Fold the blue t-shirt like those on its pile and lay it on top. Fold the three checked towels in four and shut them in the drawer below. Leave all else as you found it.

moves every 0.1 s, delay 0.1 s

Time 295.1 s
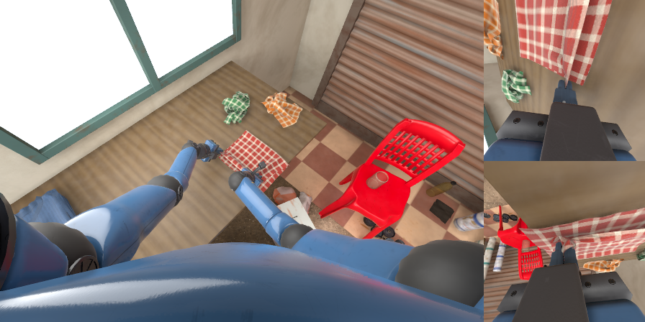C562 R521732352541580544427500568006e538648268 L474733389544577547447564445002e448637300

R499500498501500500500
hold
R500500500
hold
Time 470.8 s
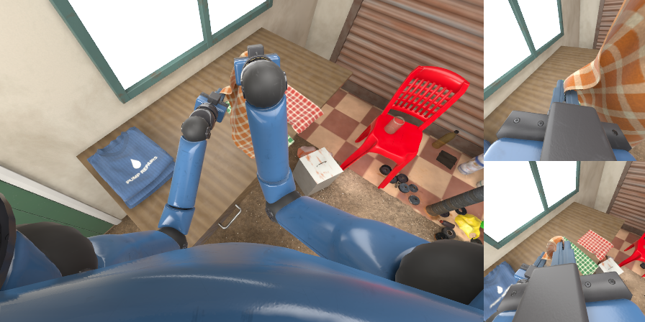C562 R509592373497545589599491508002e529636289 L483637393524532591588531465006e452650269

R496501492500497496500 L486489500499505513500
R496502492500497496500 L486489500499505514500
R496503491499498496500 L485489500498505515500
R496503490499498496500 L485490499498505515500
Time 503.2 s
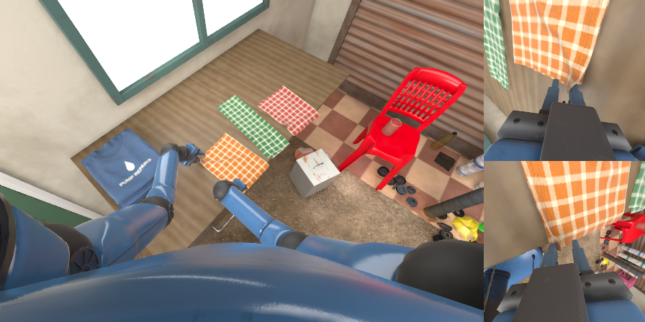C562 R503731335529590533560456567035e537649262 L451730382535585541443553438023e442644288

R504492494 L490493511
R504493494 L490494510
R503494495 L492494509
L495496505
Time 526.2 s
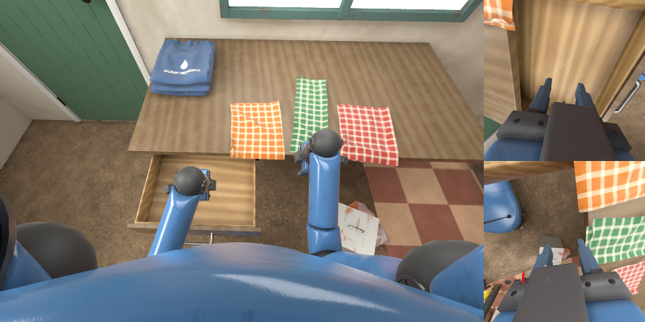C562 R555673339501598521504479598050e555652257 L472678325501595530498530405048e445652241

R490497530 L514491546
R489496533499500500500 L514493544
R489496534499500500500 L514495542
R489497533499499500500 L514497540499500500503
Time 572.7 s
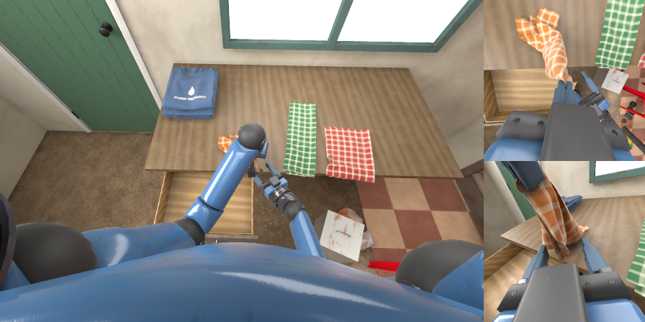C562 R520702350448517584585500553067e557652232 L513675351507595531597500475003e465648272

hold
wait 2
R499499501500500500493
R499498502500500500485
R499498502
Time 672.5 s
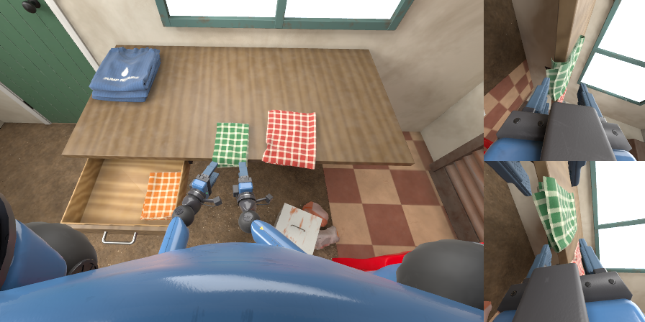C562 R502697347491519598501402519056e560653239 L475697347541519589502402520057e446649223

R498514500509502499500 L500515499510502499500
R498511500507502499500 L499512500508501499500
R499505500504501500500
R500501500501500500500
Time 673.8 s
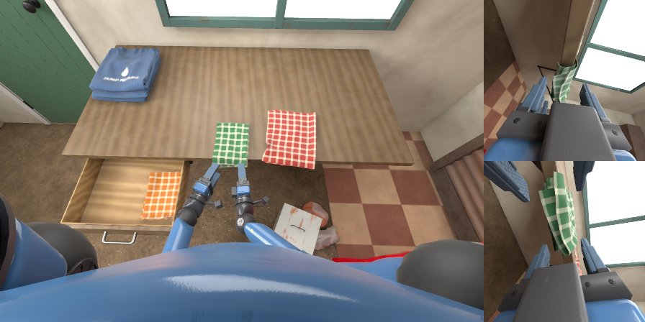C562 R501702351493509599500400509062e552653247 L476702351542508590501400509067e447651234

R500501515 L506501515
R500500514 L505500514
R500501513 L504500513
R500500511 L503500511
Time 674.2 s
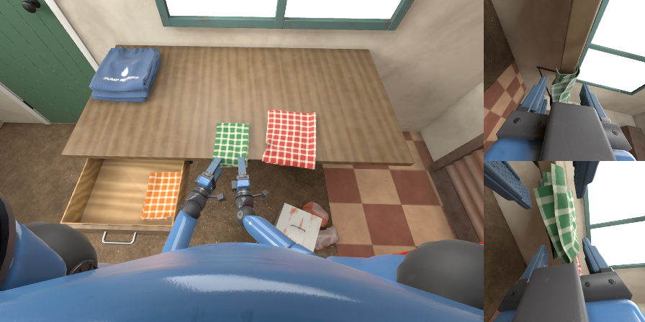C562 R501702358493509599500400509068e549652251 L479703357542508590501400509067e447652240

R500500508 L502500508
R500499505 L501500504
L501500501
hold
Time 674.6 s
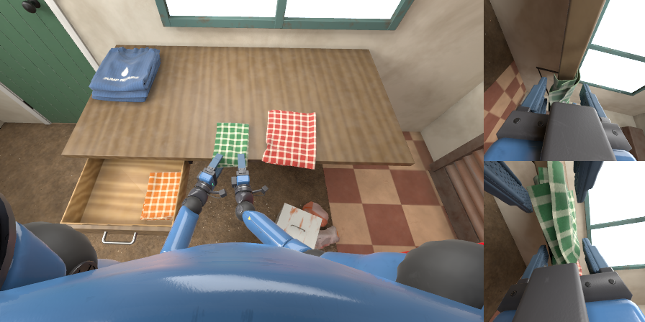C562 R501702361493509599501400509068e548652252 L479703360542509590501400509067e447652242

hold
R500499500500500500495
R499498500500500500491
R500498499
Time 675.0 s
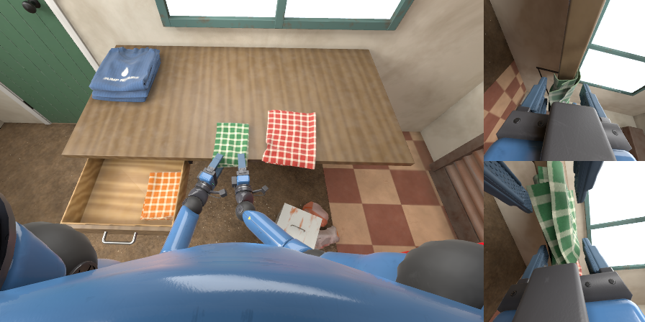C562 R501702361493509599500400509068e548652252 L480703361542509590501400509067e447652242

R500497499500500500487
R500496498
R500496496500500500496
R500497494
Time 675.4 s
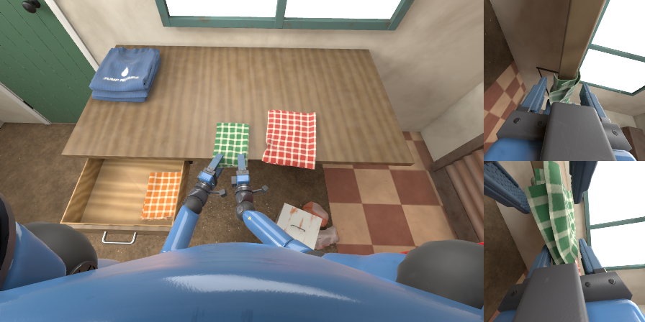C562 R501701360493509599500400509051e549652251 L480703360542509590501400509067e447652242

R500496493500500500495
R500496493
R500496495500500500495
R500497496
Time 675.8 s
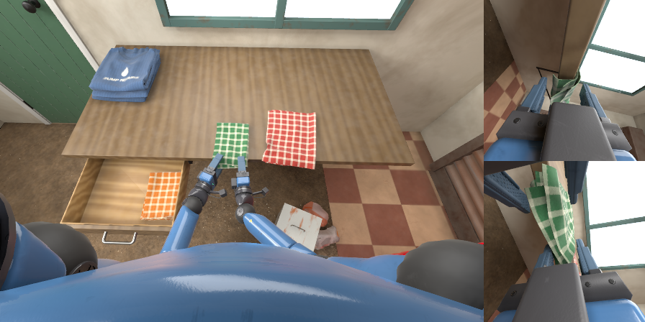C562 R501699357493509599500400509041e551653249 L480703360542509590501400509067e447652242

R500497496500500500492
R500497497
R500497497500500500492
R500497498
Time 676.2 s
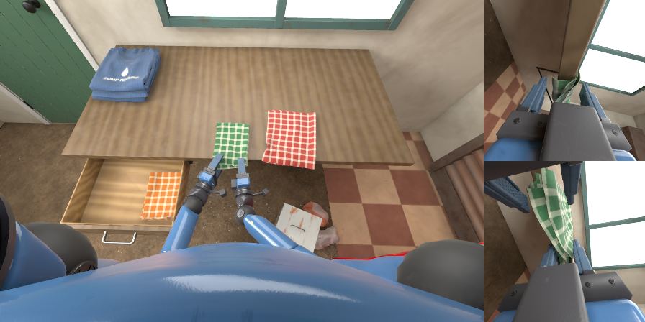C562 R501698356493509599500400509027e553653247 L480703360542509590501400509067e447652242

R500498498501500500490
R500500498501500500490
R500501499500500500492
R500501499
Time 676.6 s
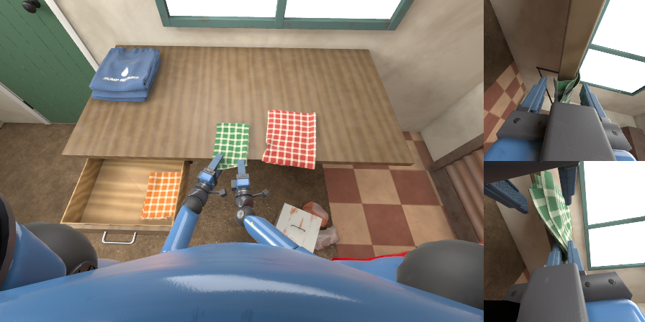C562 R501698355493508599500400508016e553653247 L480703360542509590501400509067e447652242

R500501499500500500492
R500502499
R500502500500500500494
R500501500500500500494
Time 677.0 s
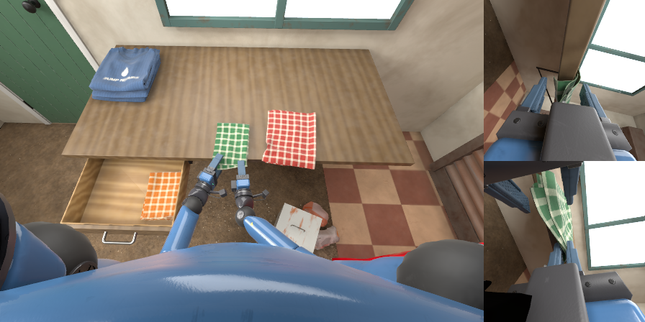C562 R501699355493509599500400509012e553653247 L480703360542509590501400509067e447652242

R500500500500500500494
hold
R500499500500500500495
R500499500500500500495
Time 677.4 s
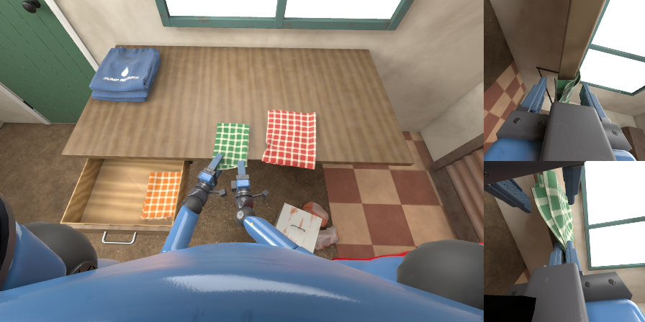C562 R501699355493509599500400509011e553653247 L480703360542509590501400509067e447652242

R500500500500500501495
hold
R500500500500500500500
hold
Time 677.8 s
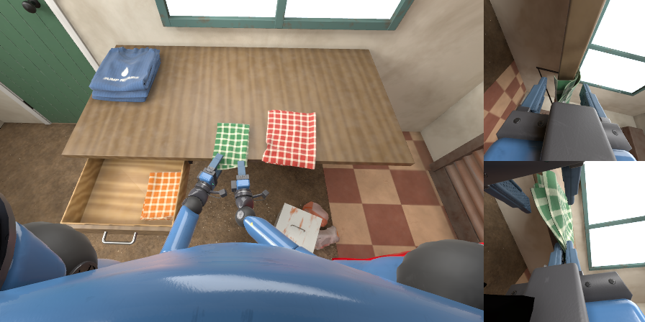C562 R501699355493509599500400509010e553653247 L480703360542509590501400509067e447652242

R500499499 L500500500500500500505
R500499497 L500501500
R500500494 L500501500500500500509
R500500493 L500502500
R500500493 L500502500
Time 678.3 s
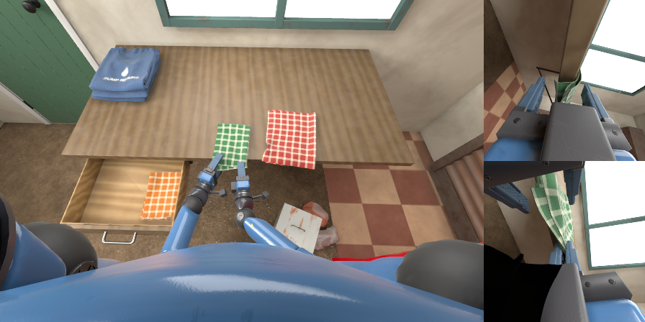C562 R501699353493509599500400509010e554653246 L480703360542509590501400509076e447653242

hold
hold
hold
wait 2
L500498500500500500493
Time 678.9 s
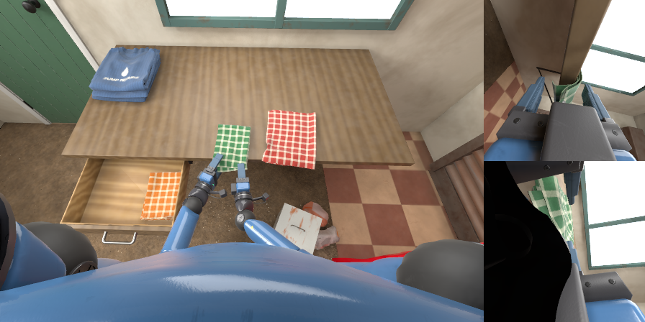C562 R501699352493509599500400509010e554653245 L480704361542509590501400509076e447653243

L501496500500500500486
L501496499
L500496499500500500482
L499496498
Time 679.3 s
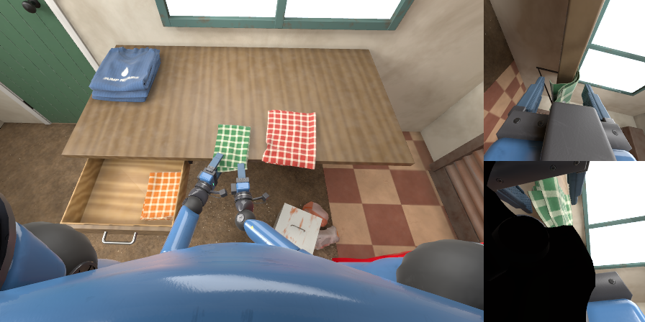C562 R501699352493509599500400509010e554653245 L480702360542509590501400509063e447652241

L499496497500500500490
L499497497
L499497497501500500496
L499497497
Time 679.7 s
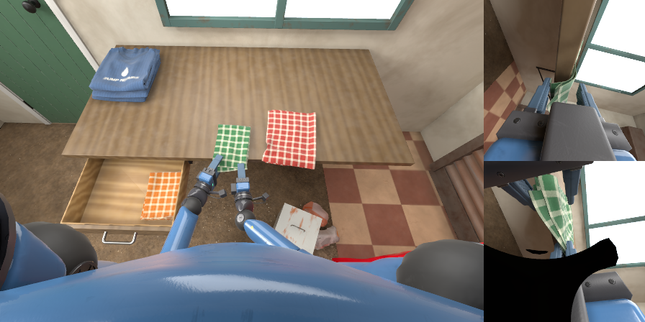C562 R501699352493509599500400509010e554653245 L479701359542508590501400509049e447652239

L499497497500500500495
L499497496
L499497495500500500495
L499497496
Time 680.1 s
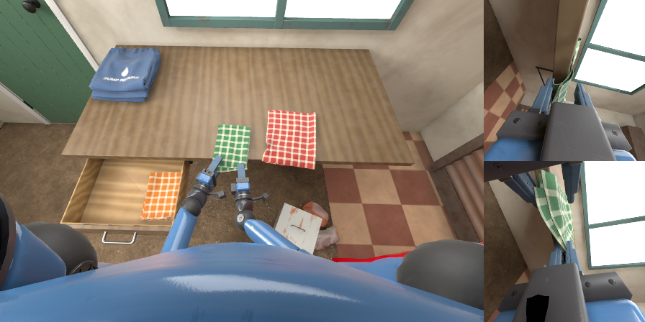C562 R501699352493509599500400509010e554653245 L479700357542508590501400509039e447652237

L499496497500500500493
L499497497
L499498497500500500493
L500498497
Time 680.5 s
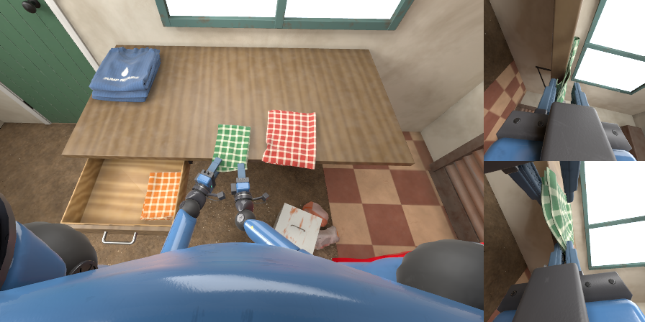C562 R501699352493509599500400509010e554653245 L478698356542508590501400509025e446652235

L500498498500500500492
L500499498
L500500499500500500492
L500501499
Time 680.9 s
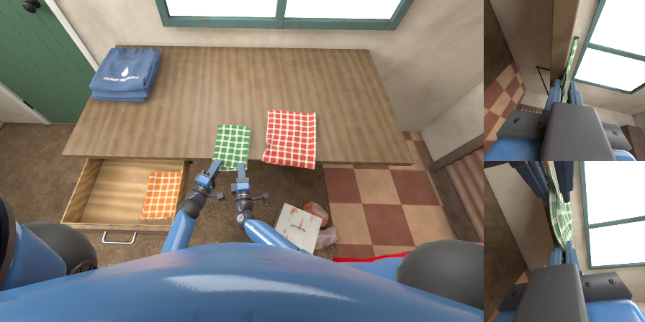C562 R501699352493509599500400509010e554653245 L478698355542509590501400509008e446652234

L500501499500500500495
L500502499
L500502500
L500501500
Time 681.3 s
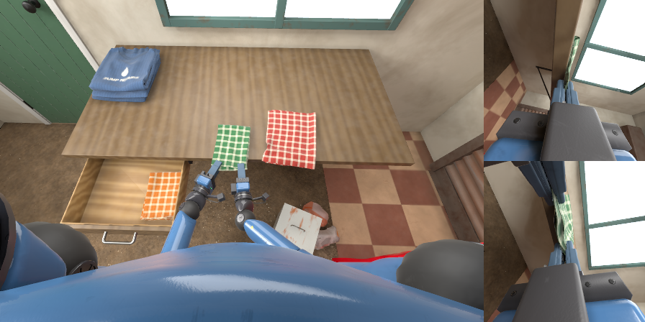C562 R501699352493509599500400509010e554653245 L478699355542509590501400509006e446652234

hold
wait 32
R500494500496500500500 L500495499496500500500
R500489500493499500500 L501490498493499500500
R500488500492498501500 L501488497492499500500
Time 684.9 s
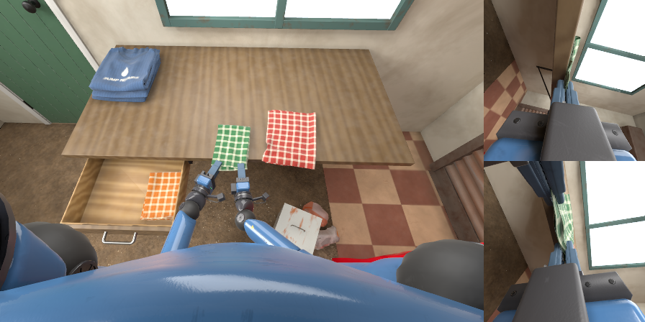C562 R501697352493513599500401513010e556653243 L478697355542512590501401513006e446651232

R501488499492498501500 L501489496491499501500
R500488500492498501500 L500489497492498501500
R500490500493499501500 L501489498493498500500
R500490500493499500490 L501490499493499500500
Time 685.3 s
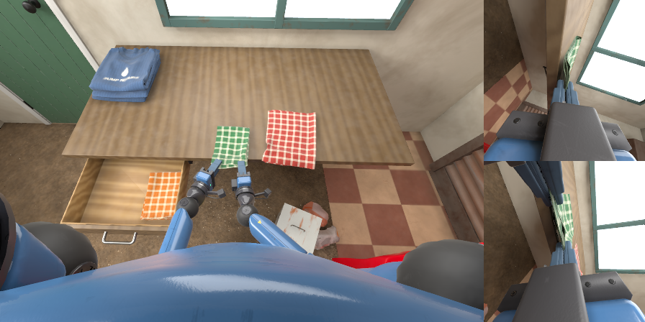C562 R501692352490524596502403525005e559653240 L479693354540523589502403525006e445650227

R500490500493499500500 L500490499493499500500
R500489500493499501500 L500489498493499500500
R501485499491499501500 L501485498491499500500
R501481499488499500500 L501482498488499501500
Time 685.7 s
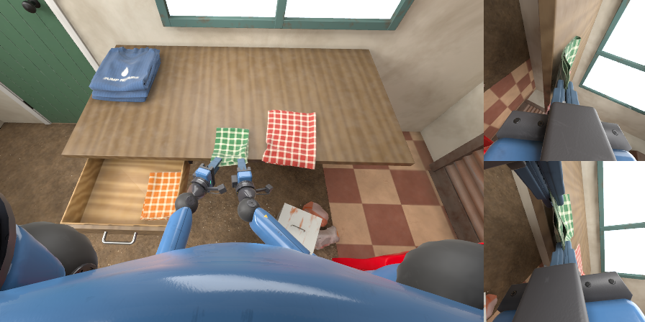C562 R501687352488535593502406535005e561652238 L479688353539533586502406535006e444650225

R500478498487499500500 L500479498487499501500
R500476498487500500500 L499477498487499500500
R500475497487500500500 L500476498486499500500
R500475497486500501500 L500475497486500501500
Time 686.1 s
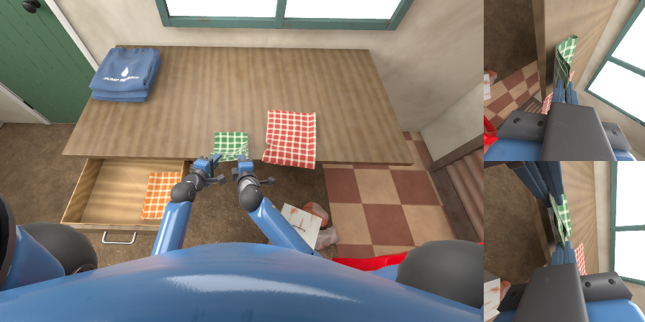C562 R501677351488552585502415552005e559653240 L479678352537549579502415552006e444650228

R500475498486500501500 L501475497486500501500
R500474498487500500500 L501475498487500500500
R501475498487500500500 L501475498487500500500
R501476498488500500500 L501476498488501500500
